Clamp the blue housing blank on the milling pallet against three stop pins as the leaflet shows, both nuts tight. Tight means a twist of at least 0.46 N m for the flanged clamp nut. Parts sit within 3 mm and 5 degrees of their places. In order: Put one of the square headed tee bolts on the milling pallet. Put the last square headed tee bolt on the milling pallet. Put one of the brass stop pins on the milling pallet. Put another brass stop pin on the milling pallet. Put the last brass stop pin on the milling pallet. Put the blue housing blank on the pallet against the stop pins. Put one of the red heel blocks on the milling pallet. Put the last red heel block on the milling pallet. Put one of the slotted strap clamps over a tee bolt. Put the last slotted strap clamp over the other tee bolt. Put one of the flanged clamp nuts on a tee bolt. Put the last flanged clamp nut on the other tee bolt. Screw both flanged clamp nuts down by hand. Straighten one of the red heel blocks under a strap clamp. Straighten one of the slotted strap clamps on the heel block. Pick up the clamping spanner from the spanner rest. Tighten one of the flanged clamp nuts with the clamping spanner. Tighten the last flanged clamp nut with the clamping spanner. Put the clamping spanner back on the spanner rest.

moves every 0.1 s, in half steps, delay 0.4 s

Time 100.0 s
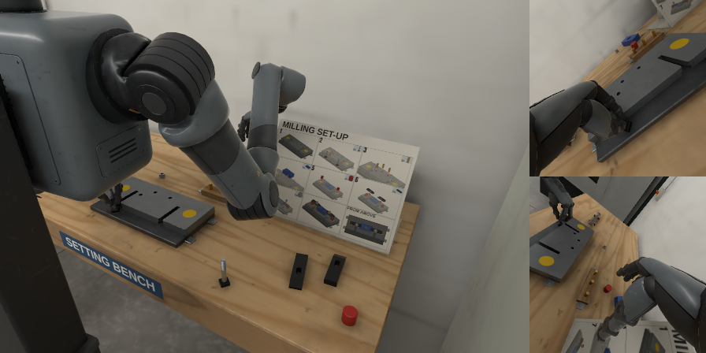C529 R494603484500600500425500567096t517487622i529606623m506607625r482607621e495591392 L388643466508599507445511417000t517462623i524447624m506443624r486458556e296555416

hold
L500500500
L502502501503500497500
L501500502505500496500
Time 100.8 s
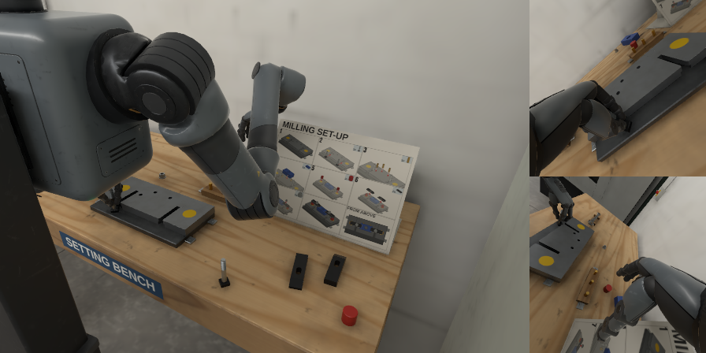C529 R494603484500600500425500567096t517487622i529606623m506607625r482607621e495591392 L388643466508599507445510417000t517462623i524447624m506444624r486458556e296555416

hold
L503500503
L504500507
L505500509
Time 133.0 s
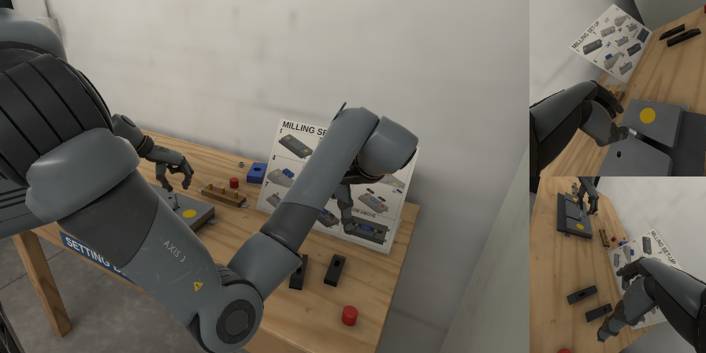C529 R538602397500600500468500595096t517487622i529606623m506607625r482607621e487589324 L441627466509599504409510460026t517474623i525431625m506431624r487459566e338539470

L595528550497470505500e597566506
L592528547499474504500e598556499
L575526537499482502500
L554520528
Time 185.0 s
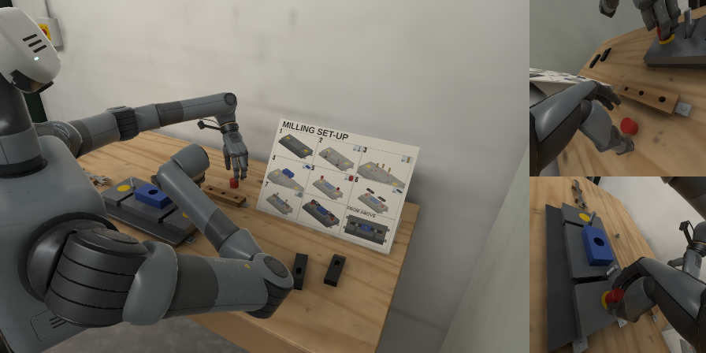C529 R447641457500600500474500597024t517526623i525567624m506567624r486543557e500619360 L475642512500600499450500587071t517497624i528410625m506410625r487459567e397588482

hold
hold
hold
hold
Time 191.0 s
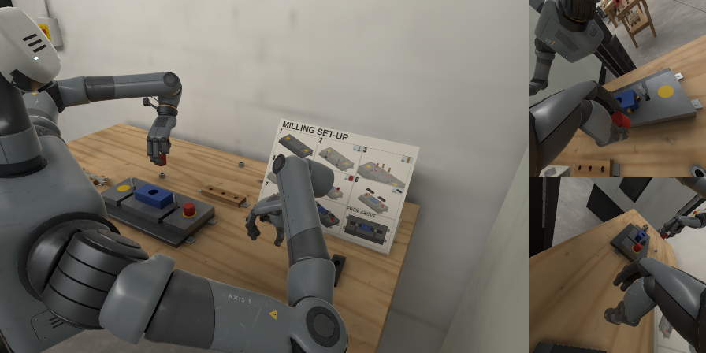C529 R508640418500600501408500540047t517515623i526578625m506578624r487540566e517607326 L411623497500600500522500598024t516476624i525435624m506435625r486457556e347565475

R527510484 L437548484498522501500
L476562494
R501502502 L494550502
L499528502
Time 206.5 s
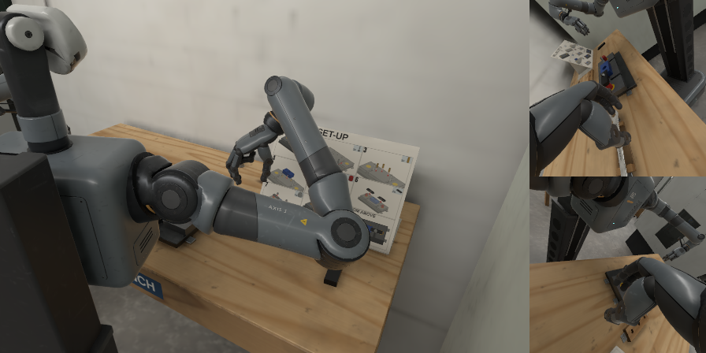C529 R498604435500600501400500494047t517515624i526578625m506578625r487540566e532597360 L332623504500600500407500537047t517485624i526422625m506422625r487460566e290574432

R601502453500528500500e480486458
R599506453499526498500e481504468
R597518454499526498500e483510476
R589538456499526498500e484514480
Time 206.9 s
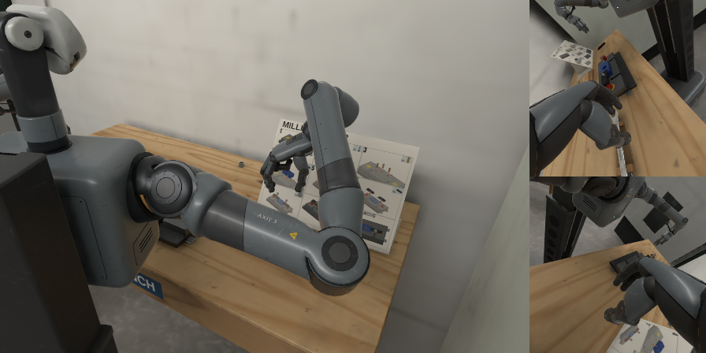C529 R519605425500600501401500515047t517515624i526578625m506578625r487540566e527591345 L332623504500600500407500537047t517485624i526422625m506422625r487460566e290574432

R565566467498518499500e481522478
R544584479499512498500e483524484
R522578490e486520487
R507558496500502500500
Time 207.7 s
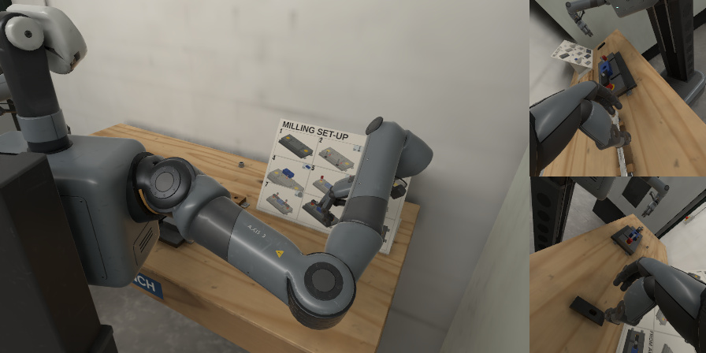C529 R548623411500600501409500541047t517515624i526578625m506578625r487540566e521597337 L332623504500600500407500537047t517485624i526422625m506422625r487460566e290574432

hold
hold
R500494500e500494500 L500494500e500494500
R500482500e500480500 L500482500e500480500
R500466500e500466500 L500464500e500466500
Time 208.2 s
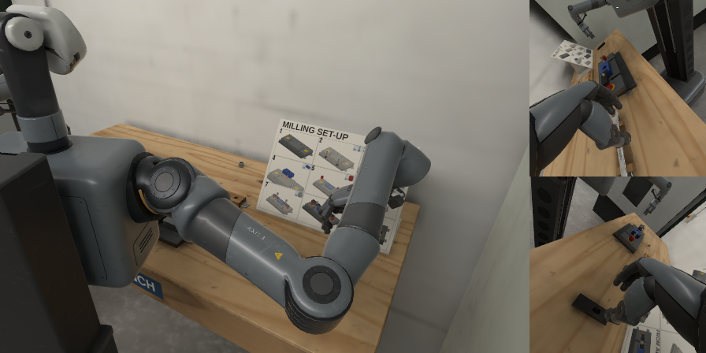C529 R548625411500600501409500541047t517515624i526578625m506578625r487540566e520598337 L332623505500600500407500537047t517485624i526422625m506422625r487460566e290574432

R499454498e500458500 L500452500e500458500
R499446498e500454500 L499446498e500454500
R500450500e500454500 L499452498e500454500
R500456500e500456500 L500458500e500456500
R500466500e499460498 L501466502e500458500
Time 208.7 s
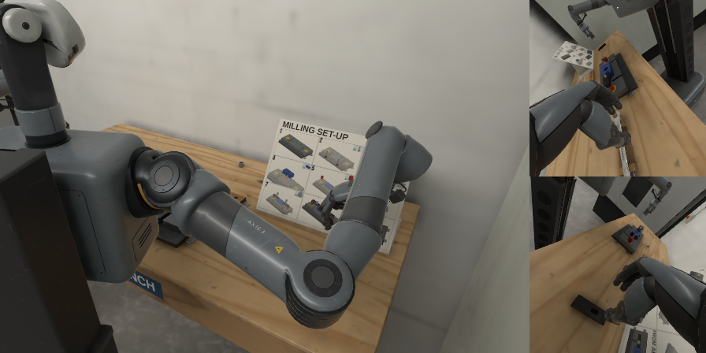C529 R548620411500600501409500541047t517515624i526578625m506578625r487540566e520591337 L332617505500600500407500537047t517485624i526422625m506422625r487460566e290568432

R500480500e498470499 L500480500e500470500
hold
L500500500
hold
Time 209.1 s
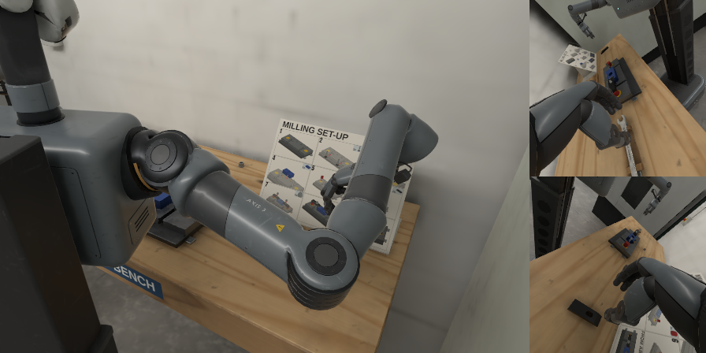C529 R548609411500600501409500541047t517515624i526578625m506578625r487540566e520582337 L332607505500600500407500537047t517485624i526422625m506422625r487460566e291558432

hold
R500502500
R500518500
R500536500
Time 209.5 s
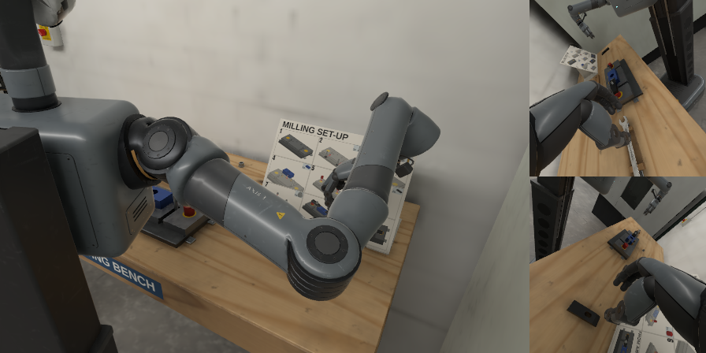C529 R548608411500600501409500541047t517515624i526578625m506578625r487540566e520580337 L332606504500600500407500537047t517485624i526422625m506422625r487460566e290557432

R500560500
R500578500499500498500
R500586500
R500586500e493516498
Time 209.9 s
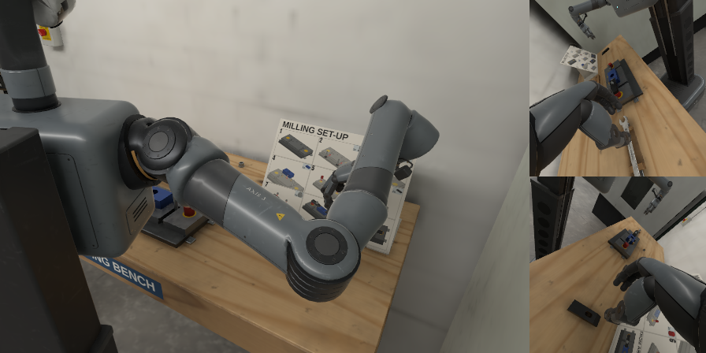C529 R548612411500600501409500541047t517515624i526578625m506578625r487540566e520581337 L332606504500600500407500537047t517485624i526422625m506422625r487460566e290557432

R500586500
R500580500
R500564500
R500544500
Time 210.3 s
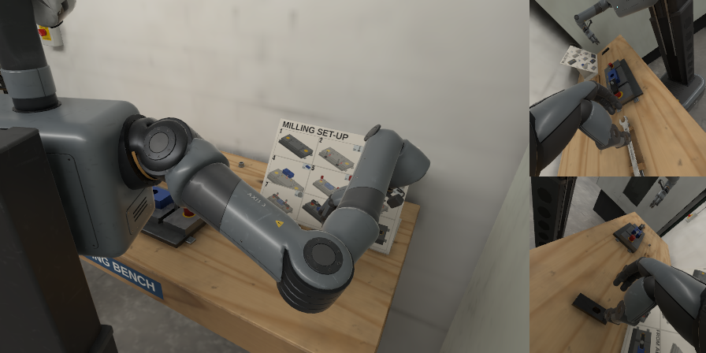C529 R548630411500600500409500541047t517515624i526578625m506578625r487540566e518586336 L332606505500600500407500537047t517485624i526422625m506422625r487460566e290557432

R500520500
hold
hold
hold
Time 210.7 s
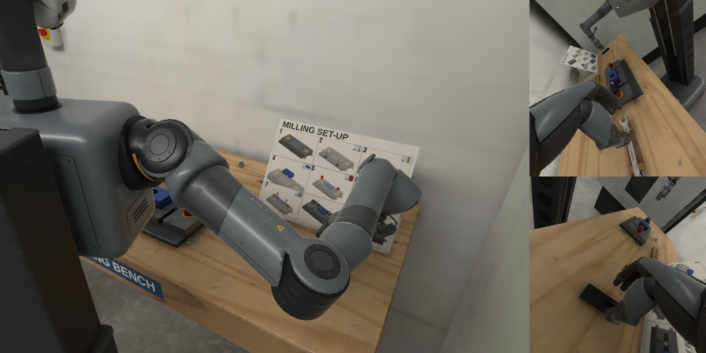C529 R548644411500600500409500541047t517515624i526578625m506578625r487540566e517590337 L332606505500600500407500537047t517485624i526422625m506422625r487460566e290557432

R500500500
R500510500
R499526498
R499536498
R502536499
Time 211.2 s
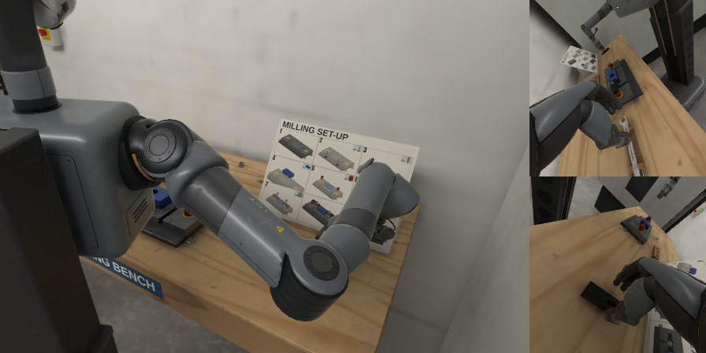C529 R548645411501600500409501541047t517515624i526578625m506578625r487540566e516590337 L332606505500600500407500537047t517485624i526422625m506422625r487460566e290557432

R501528498
R499512498
hold
hold
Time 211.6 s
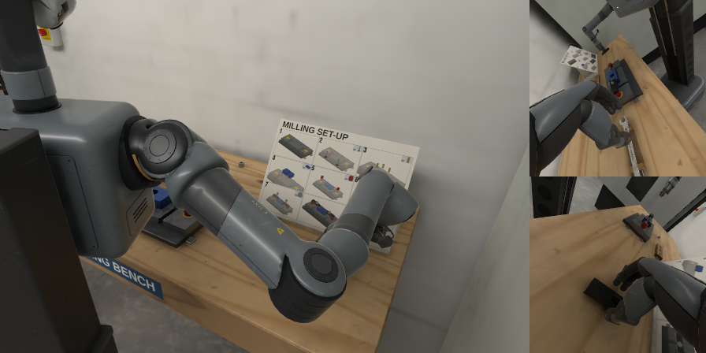C529 R548652411501600500409500541047t517515624i526578625m506578625r487540566e516592338 L332606505500600500407500537047t517485624i526422625m506422625r487460566e290557432

Rt500506500i499494500m500495500
hold
Ri499494500m500495500
Rt500505500i499494500m500495500
Rt500505500i499494500m500495500
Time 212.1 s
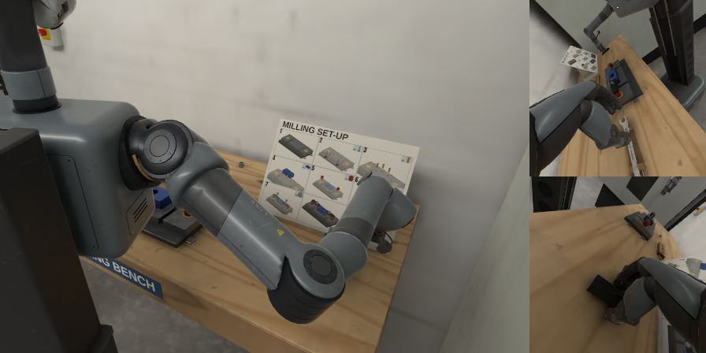C529 R548653411501600500409500541047t517515624i526578625m506578625r487540566e516593338 L332606505500600500407500537047t517485624i526422625m506422625r487460566e290557432

Rt500505500i499494500m500495500
Rt500505500i500499500m500495500
Rt500504499i500496499m500499499
Rt501512497i499493498m500496498r500500498
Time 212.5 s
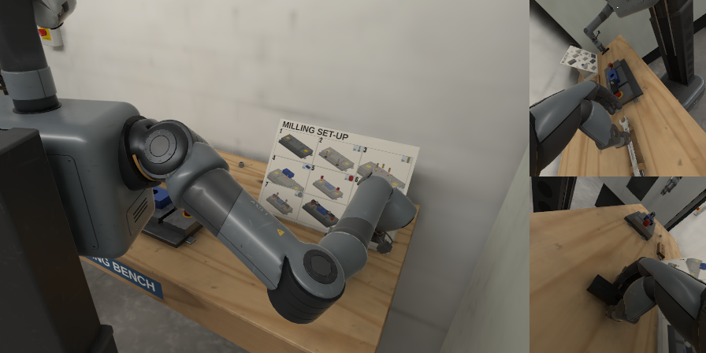C529 R548653411501600500409500541033t517522624i526570625m506571625r487540566e516593338 L332606505500600500407500537047t517485624i526422625m506422625r487460566e290557432

Rt501519495i499489497m500493497r500500497
R498486501t502521494i499488497m500491497
R498464501i499488497m500491497r500500497
R476450511498492501500r500500497e507478496
R441448527498476501500e511478501
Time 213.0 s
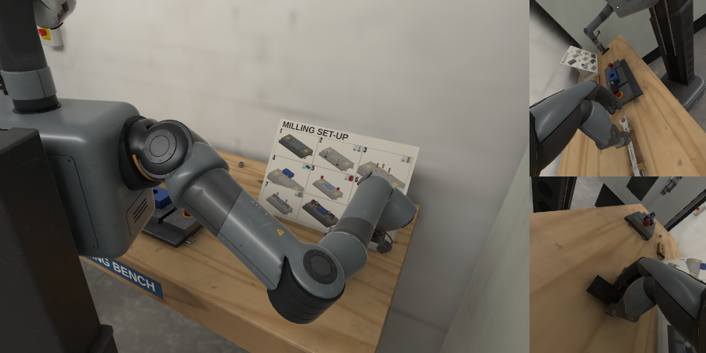C529 R548653411501600500409501541028t517524624i525568625m506569624r487541565e516593338 L332606505500600500407500537047t517485624i526422625m506422625r487460566e290557432

R414458541500466500500m500491497r500500497e512488507
R405470546500462500500e515494515
R404476544500460500500e519494524
R404476544501460502500r500501498e524496533
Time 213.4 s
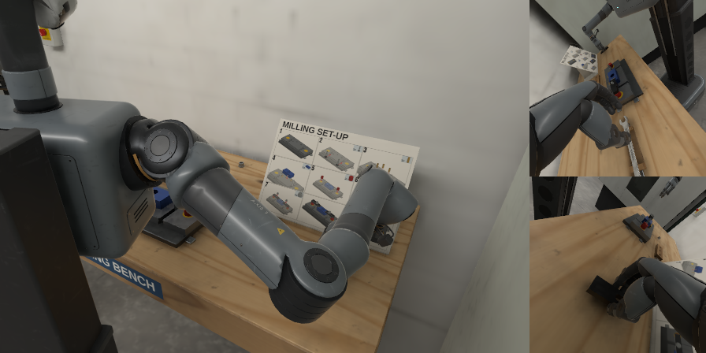C529 R545646412501600500407501537027t516525624i525568625m506568624r487541562e517589337 L332605505500600500407500537047t517485624i526422625m506422625r487460566e290557432

R404476544501462502500e528494540
R406476543500462500500
R404476544500462500500r500501499
R404476544501462502500
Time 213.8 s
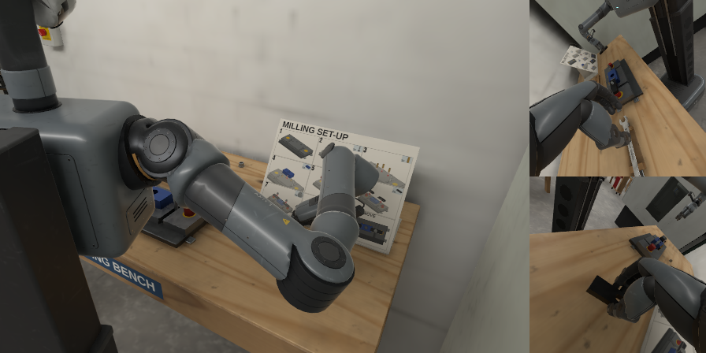C529 R524640422501600500400501508027t516525624i525568625m506568624r487541559e521588342 L332606505500600500407500537047t517485624i526422625m506422625r487460566e290557432

R407476545501462502500
R407476545501462502500
R408476543501462502500
R406476543501462502500
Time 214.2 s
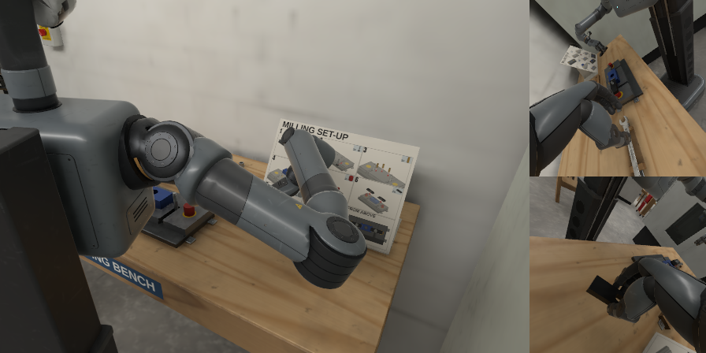C529 R503636432502600500402502479027t516525624i525568625m506568624r487542557e528586355 L332606505500600500407500537047t517485624i526422625m506422625r487460566e290557432

R405474546501462502500
R405474546501462502500
R405476546501462502500e474526628
R403476546501462502500e469500633
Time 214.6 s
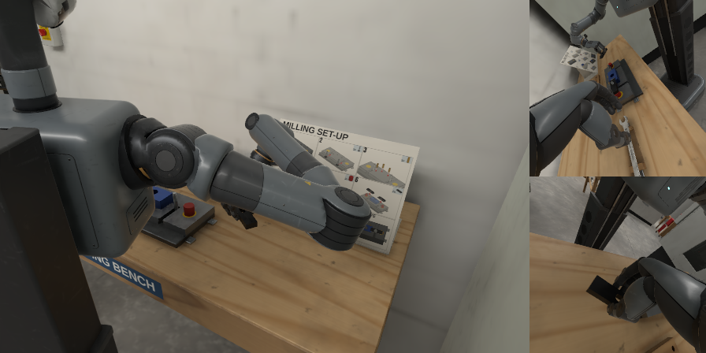C529 R483631441501600499413501451027t516525624i525568625m506568624r487542557e533586378 L332606505500600500407500537047t517485624i526422625m506422625r487460566e290557432

R405478546501464502500e461488627
R405480546502466501500e449484622
R411490540502474501500e443492601
R426504533501484502500e451490576
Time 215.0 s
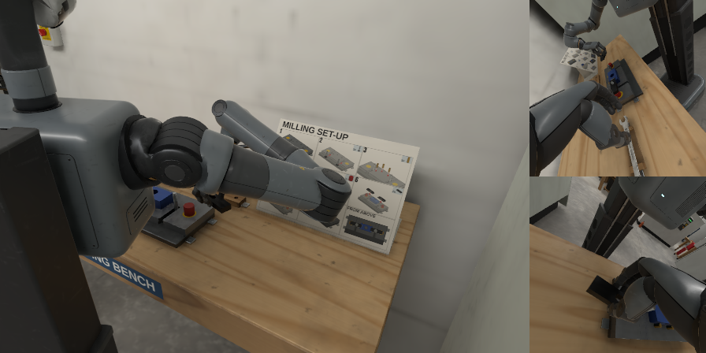C529 R462626451501600499430500428027t516525624i525568625m506568624r487542557e528591406 L332606505500600500407500537047t517485624i526422625m506422625r487460566e290557432

R450514522501492502500e469488546
R478516510e488498516
R497510503t504520494i499487496r500501499e498502501
Re501500498
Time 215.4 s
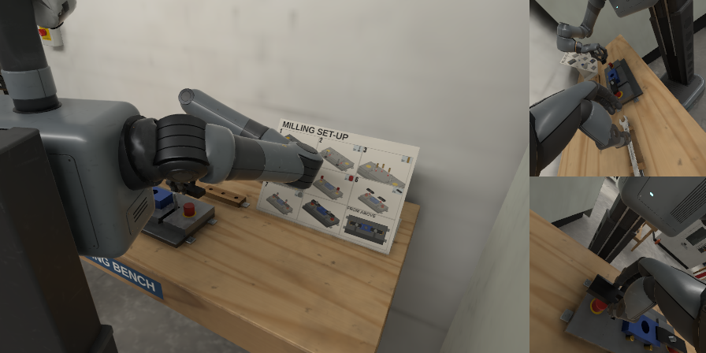C529 R442624460501600500449500414027t516525624i525568625m506568624r487542557e516588429 L332606505500600500407500537047t517485624i526422625m506422625r487460566e290557432

hold
hold
hold
R499508498
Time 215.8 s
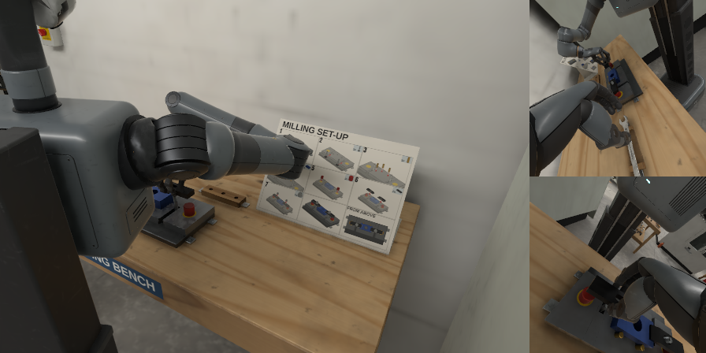C529 R438628462501600500450500413027t517525624i525568625m506568624r486543557e514588431 L332606505500600500407500537047t517485624i526422625m506422625r487460566e290557432

R501520498
R502526499
R500524500502500499500
R500524500
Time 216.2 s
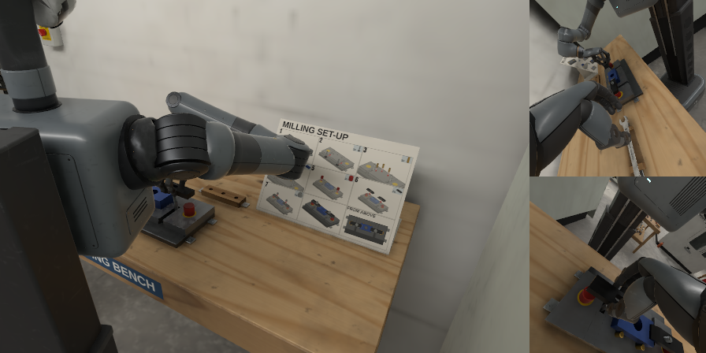C529 R438628462501600500450500413027t518525624i525568625m506568624r486543556e515588431 L332606505500600500407500537047t517485624i526422625m506422625r487460566e290557432

R500520500
R500510500
hold
hold
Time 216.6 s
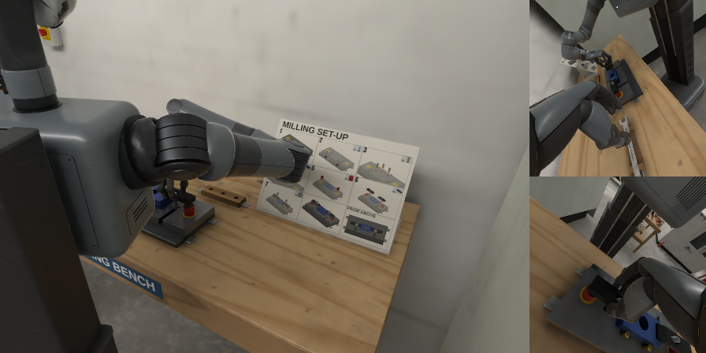C529 R438634462501600500450501413027t518525624i525568625m506568624r486543556e514590430 L332606505500600500407500537047t517485624i526422625m506422625r487460566e290557432

R501502498t501511498i500494499m500496499
Rt500501500i500500501m500500501
Rt500499500i500501500m500501500
Rt500499500i500502500m500502500
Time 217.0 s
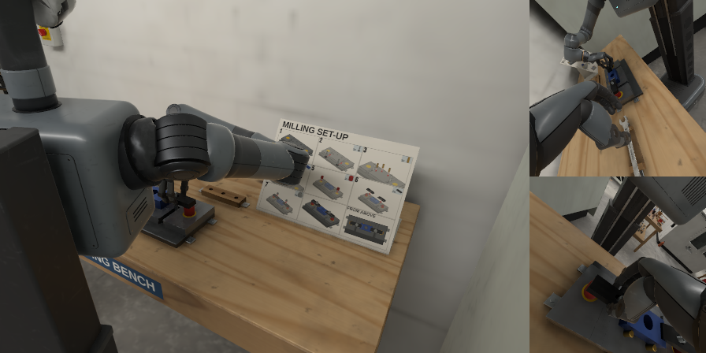C529 R438636462501600501450501413027t518524624i525567625m506567624r486543556e514591430 L332606505500600500407500537047t517485624i526422625m506422625r487460566e290557432

R500502500t500499499i500502499m500502499
Rt500498500i500503500m500503500
Rt500492500i501509500m500508500r500498504
Rt500493500r500499505
Rm500506500r500499505
Rr500499506
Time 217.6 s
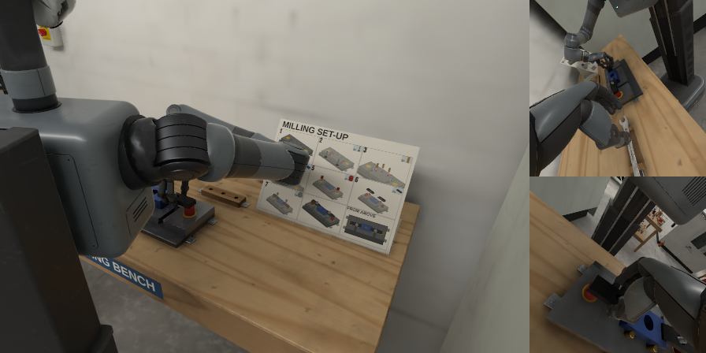C529 R438636462501600501450501413032t517522623i526570625m506570624r486543556e514591430 L332606505500600500407500537047t517485624i526422625m506422625r487460566e290557432

hold
Rr500499504
R500488500
R500468500
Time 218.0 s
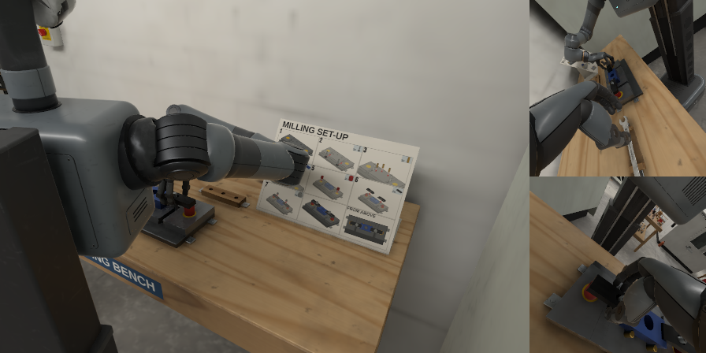C529 R438636462501600501450501413047t517515623i526578625m506578624r487542561e514591430 L332606505500600500407500537047t517485624i526422625m506422625r487460566e290557432

R505454511501508502500r500500501
R515454531501520502500
R526470557500536500500
R537496579500552500500
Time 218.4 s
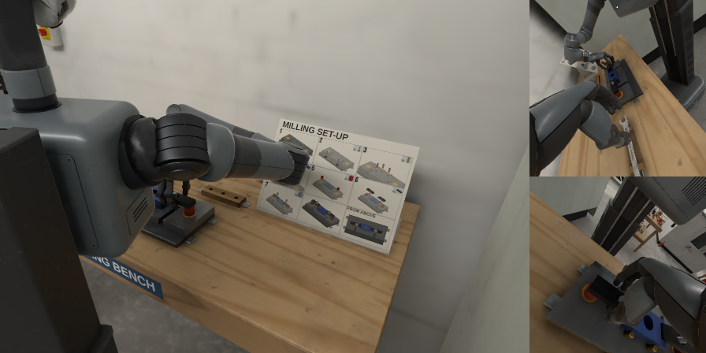C529 R438634462501600501450501413047t517515623i526579625m506578624r487541566e514590430 L332606505500600500407500537047t517485624i526422625m506422625r487460566e290557432

R542512590500560500500
R543518592500560500500
R543520592500560500500e505496496
R542520590502560499500
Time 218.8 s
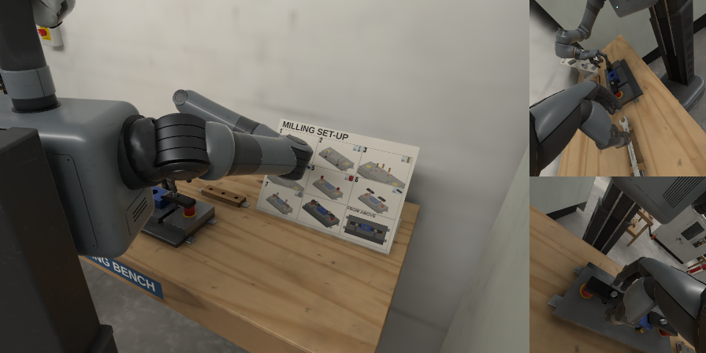C529 R442626471500600501434501425047t517515623i526579625m506578624r487541567e517587429 L332606504500600500407500537047t517485624i526422625m506422625r487460566e290557432

R543518592502562499500
R543518592502562501500
R543520592502562501500
R542520590502560499500
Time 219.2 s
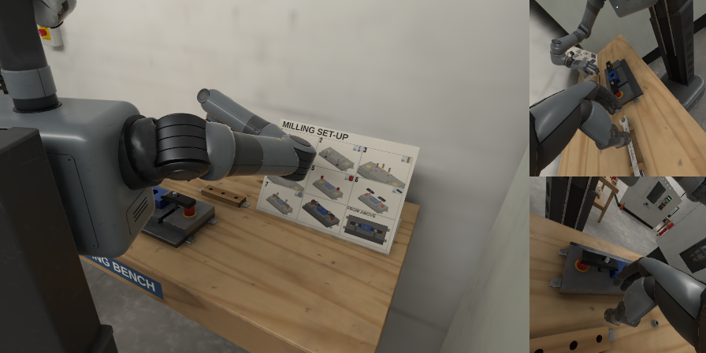C529 R451630491500600500408500462048t517515623i526579625m506578624r487541567e517586429 L332606505500600500407500537047t517485624i526422625m506422625r487460566e290557432

R542520590502560499500
R543520592502560499500
R541520592502560499500e478496525
R541520592502560499500
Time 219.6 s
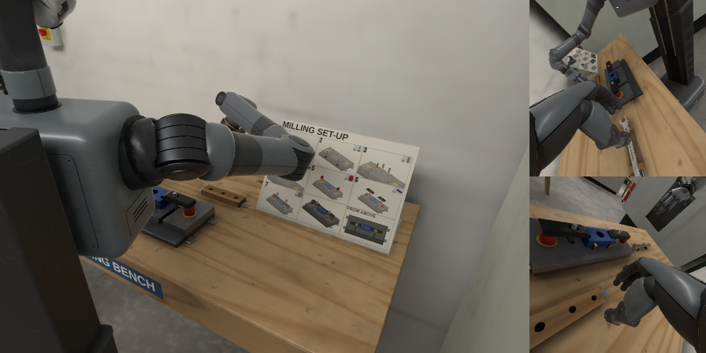C529 R460634511500600500400500507048t517515623i526579625m506578624r487541567e515588431 L332606505500600500407500537047t517485624i526422625m506422625r487460566e290557432

R543520594502556499500
R541524592502550499500
R535522581504538499500
R526520563503522497500
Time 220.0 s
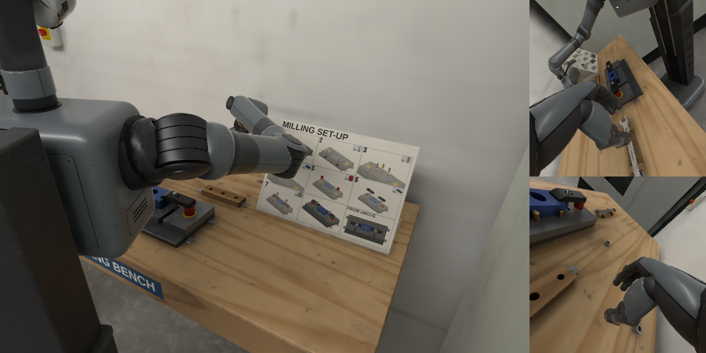C529 R470638531499600499414500550048t517515623i526579625m506578624r487541567e510587436 L332606505500600500407500537047t517485624i526422625m506422625r487460566e290557432

R515514539501508498500
hold
R501502502
hold
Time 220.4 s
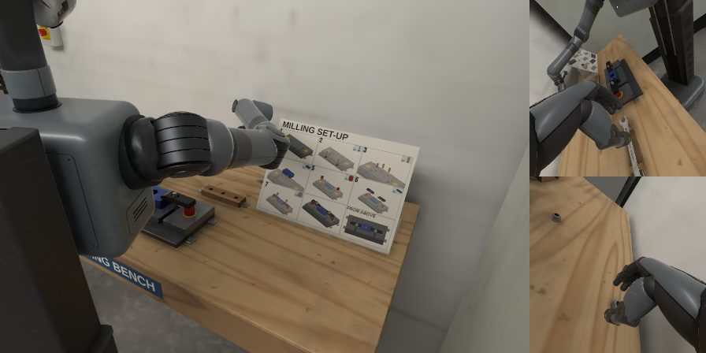C529 R478643549499600500435499576048t517515623i526579625m506578624r487541567e498585446 L332606505500600500407500537047t517485624i526422625m506422625r487460566e290557432

hold
hold
R500482500500498500500t500503500i500497499m500498500
R500460500500494500500t500505500i499494499m500495500
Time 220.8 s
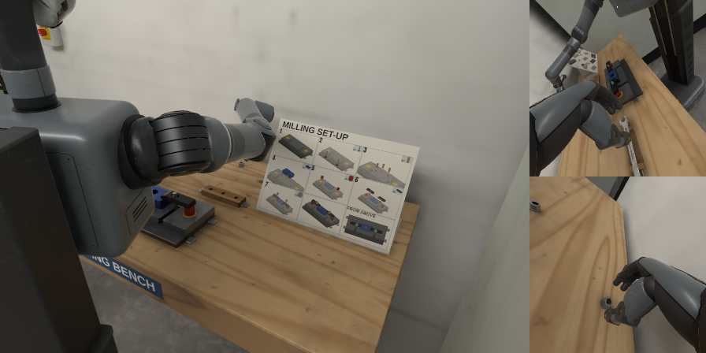C529 R479645553499600500436500577048t517515623i526579625m506578624r487541567e495584448 L332606505500600500407500537047t517485624i526422625m506422625r487460566e290557432

R500434500500490500500
R501418498500488500500t500504500i500497500m500496500
R501410498500486500500t500504500m500499500r500500499
R499410498500484500500t500501500m500499500r500499500
